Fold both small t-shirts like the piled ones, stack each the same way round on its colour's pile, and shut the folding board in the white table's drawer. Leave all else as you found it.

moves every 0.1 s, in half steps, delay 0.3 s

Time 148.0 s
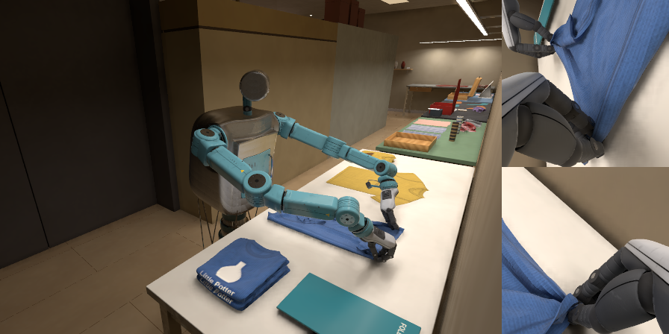C520 R597646442512597523594496467000t514540625i522550626m506545624e501594463 L632647491536591478552500585000t515461626i522447627m504445626e595595582

Lt501482495i498510496m500504497
Lt503469489i498518493m501507495
Lt505458481i497524488m501510493
Lt506459481
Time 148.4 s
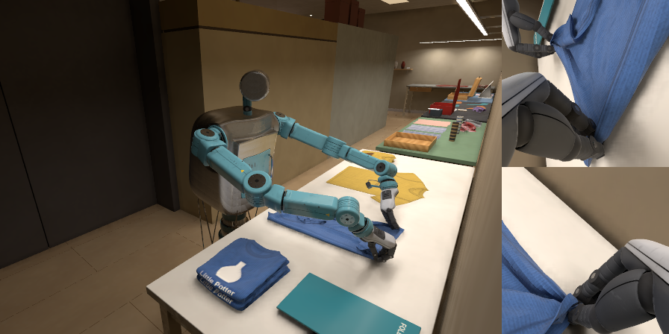C520 R597646443512597523594496467000t514540625i522550626m506545624e501594463 L632647491536591478552500585000t514462626i521448626m504450627e595595582

hold
hold
L500500500
L499496499501500499500
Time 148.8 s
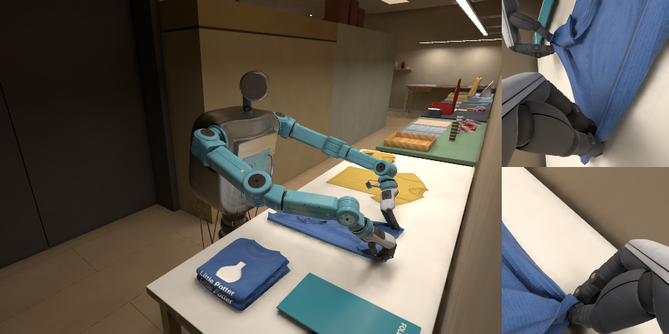C520 R597646443512597523594496467000t514540625i522550626m506545624e501594463 L632647491536591478552500585000t514458626i522449626m502450625e595595582

L497492497
L496486493504500499500
L493480490506500497500
L488476486507500496500
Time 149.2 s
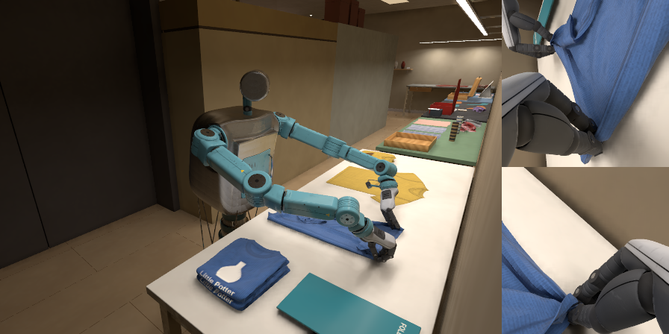C520 R597646443512597523594496467000t514540625i522550626m506545624e501594463 L632646491537590478552500585000t514458626i522449626m502450625e595594582

L487476485507500496500
L484478482510500496500
L483478478511500494500
L478484476513500493500
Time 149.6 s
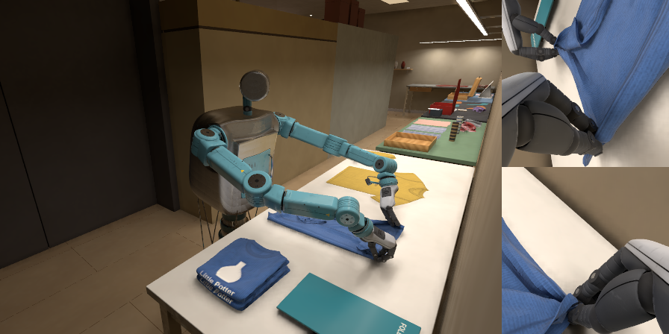C520 R597646442512597523594496467000t514540625i522550626m506545624e501594463 L630641488539590483552494585000t514458626i522449626m502450625e595591579

L480486475514500491500
L480492475514500491500
L477494472514500491500
L475500474514500491500
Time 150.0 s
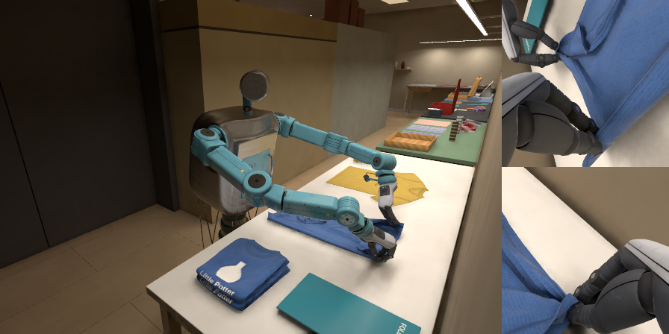C520 R597646442512597523594496467000t514540625i522550626m506545624e501594463 L626638484544589491551483584000t514458626i522449626m502450625e593587572

L478502474514500491500
L478508474514500491500
L478512474513500493500
L480518478513500493500
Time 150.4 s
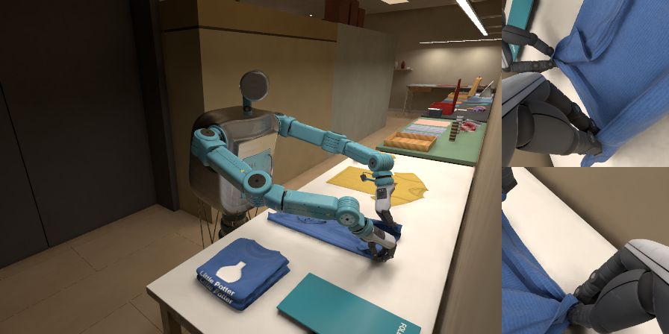C520 R597646442512597523594496467000t514540625i522550626m506545624e501594463 L621637479549587500550471582000t514458626i522449626m502450625e587583563

L483522481510500493500
L488522483508500494500
L491522489506500497500
L490516493503500497500
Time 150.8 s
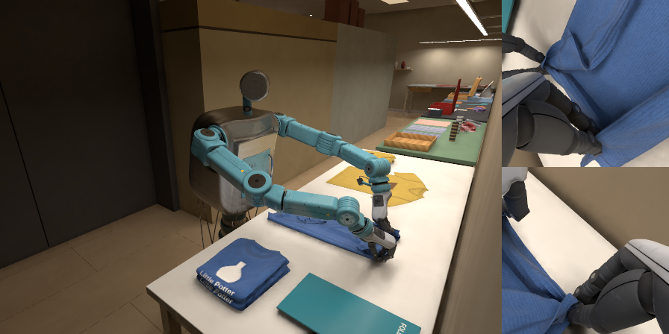C520 R597646442512597523594496467000t514540625i522550626m506545624e501594463 L617640474554584508548462579000t514458626i522449626m502450625e578582552

L493512499503500497500
L497508500
hold
hold
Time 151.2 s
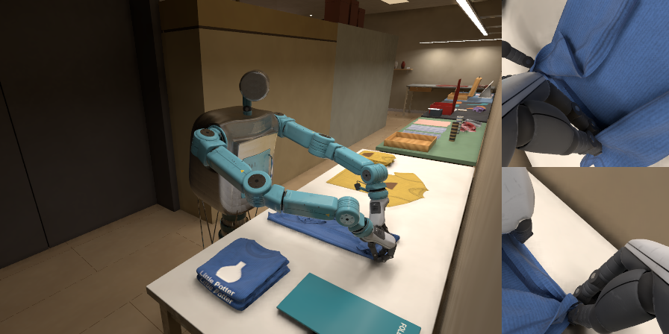C520 R597646443512597523594496467000t514540625i522550626m506545624e501594463 L615644473556582511547458577000t514457626i522449626m502450625e570582546

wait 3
Lt505467485i496521490m503507496
Lt503486494i498507496m502498498
Lt501509499i499489500m501487500
Lt501517499i499484500m501488499
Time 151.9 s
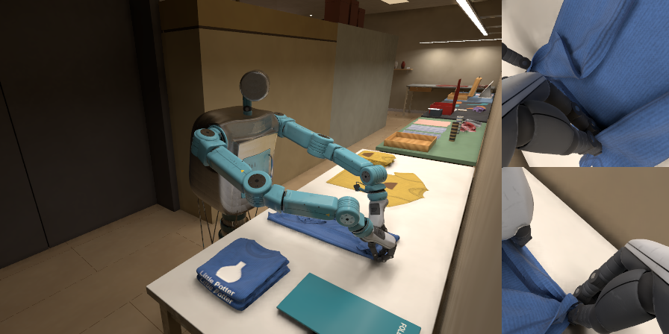C520 R597646442512597523594496467000t514540625i522550626m506545624e501594463 L615645472556582511547458577000t514457626i522449626m502450625e569582546

Lt502520499i499481500m502485500
Lt500514499i499490499m501491500
Lt500505500i500497499m500495501
Li500501500m500500501
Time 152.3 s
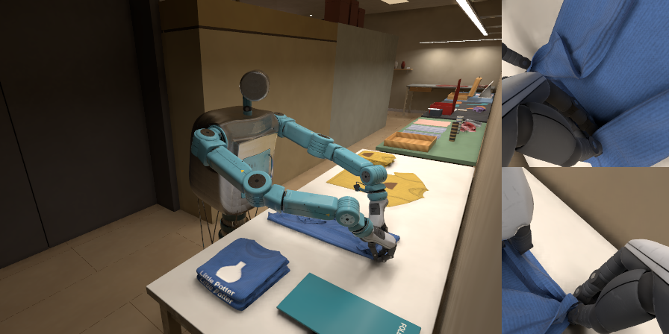C520 R597646442512597523594496467000t514540625i522550626m506545624e501594463 L615645472556582511547458577014t515467625i521437626m503438624e569582546

hold
Lt500499500i500501500
hold
hold
hold
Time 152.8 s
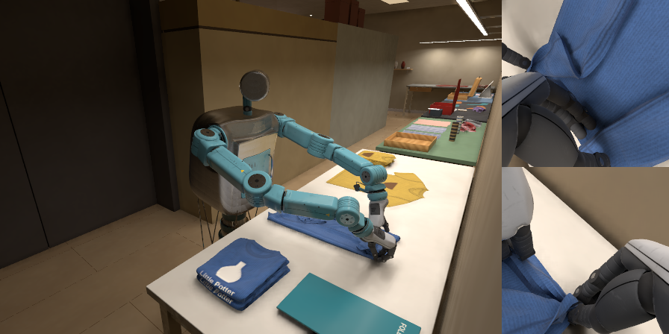C520 R597646442512597523594496467000t514540625i522550626m506545624e501594463 L615645472556582511547457577028t515475624i521432625m504432626e569582546

L499498496499500501500
L494494492497500503500
L490488487494500503500e514496508
L490484490493498504500e540502528
R501500501499502501500 L496484499492488511500e537500528
R501500501494502503500 L503480503490478516500e524494518
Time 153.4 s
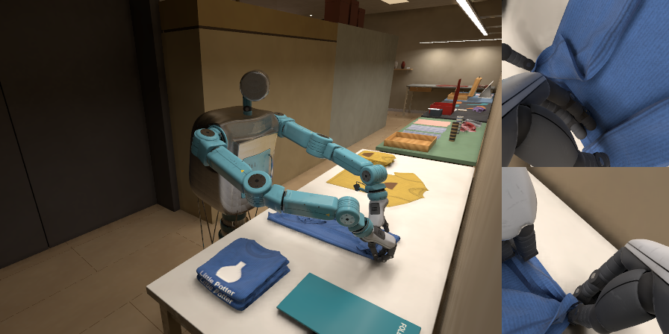C520 R597646442512597523594496467000t514540625i522550626m506545624e501594463 L614643470555583509548460579028t515475624i521432625m504432626e569581546

R500498500493502502500 L507478507492474517500
R499498501493502502500 L509478511492472517500
R500502500492502503500 L513478512490470519500
R501500501 L513480512490470516500
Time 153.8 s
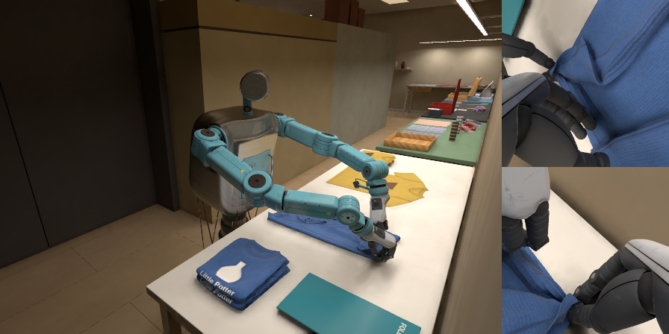C520 R597646443511597520594496466000t514540625i522551626m506545624e501594462 L614639471545588510540469586028t515475624i521432625m504432626e576580550

R501498501494500503500e500490497 L512486511490472516500
R500500500492500503500e500490497 L510490510490470513500
R500500500493502502500 L510494507490470510500
R500500500494502503500 L509494508490470510500
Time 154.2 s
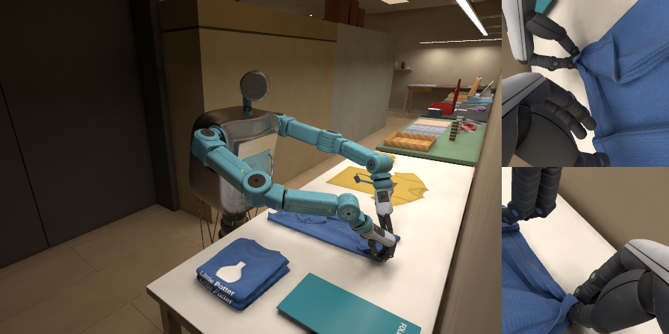C520 R597646443509598515594497465000t514540625i522551626m506545624e500593462 L615635474532594513523480595028t515475624i521432625m504432626e582580556

R500500500494500503500 L509496508490468510500
R501500501493500502500 L510496507490468510500
R500500503493502502500 L507498507490468510500
R500500500494502503500 L509498508490468510500
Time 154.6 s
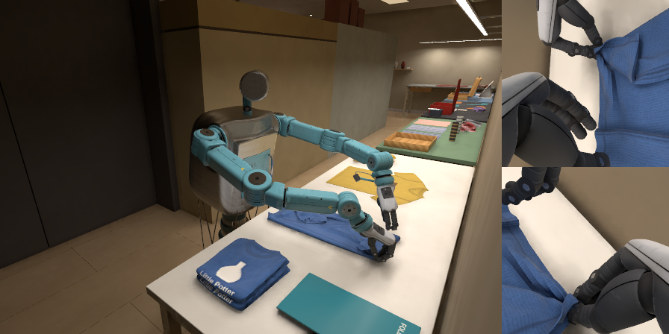C520 R597646442507599510593497465000t514540625i522551626m506545624e501592462 L617634476521597512501488599028t515475624i521432625m504432626e586581561

R500500500494500503500 L509498508490470510500
R501500501494500503500 L510498507489470509500
R500500503494502503500 L509498508489468509500
R500500503493502502500 L509498508490468510500
